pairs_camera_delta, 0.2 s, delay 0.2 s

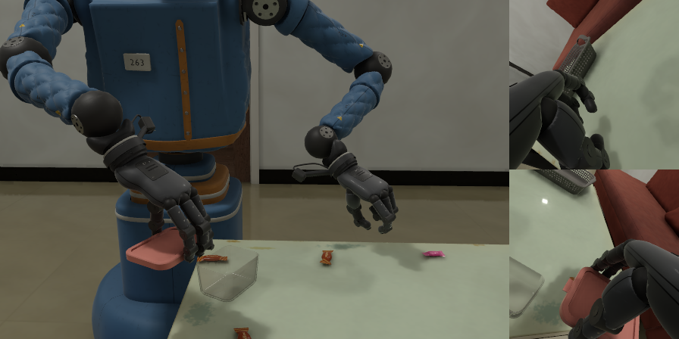R -116 104 707, 10 92 37, 84 12 -52, 79, tips 17 -1 125, 28 94 126, 6 94 124, -17 94 121. L 251 124 938, 32 93 19, -55 1 84, 17, tips 17 -23 108, 26 -70 109, 6 -44 75, -13 -40 67. Camera 436, -1 -96 -27

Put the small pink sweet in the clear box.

R: position x=+0 y=+0 z=+0 grip=-15 thumb thumb_x=+1 thumb_y=+44 thumb_z=-2 index index_x=-1 index_y=-23 index_z=+1 middle middle_x=+0 middle_y=-16 middle_z=-2 ring ring_x=+0 ring_y=-9 ring_z=+1 | L: position x=+58 y=-8 z=+7 rotation rx=+9.0 ry=+7.5 rz=-11.8 grip=+1 thumb thumb_x=+0 thumb_y=+0 thumb_z=+1 index index_x=+0 index_y=+0 index_z=-1 middle middle_x=+0 middle_y=+0 middle_z=+0 ring ring_x=+0 ring_y=+0 ring_z=+0
